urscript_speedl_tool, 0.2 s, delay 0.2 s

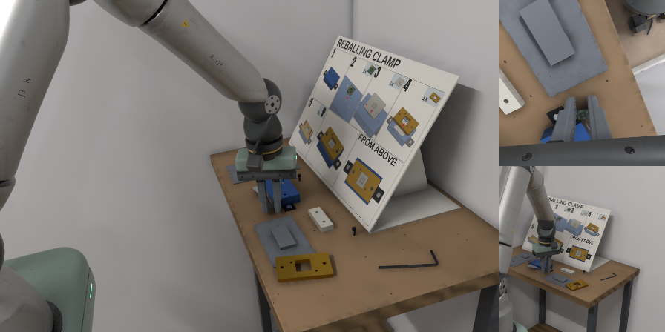R -9 461 685, 0 100 1, -99 0 12, 14. Camera 482, -5 47 88, 99 11 0

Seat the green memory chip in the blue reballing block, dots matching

speedl(in_tool([0.000, 0.001, -0.004, 0.01, -0.02, 0.00]), a=5)
rq_move(188)
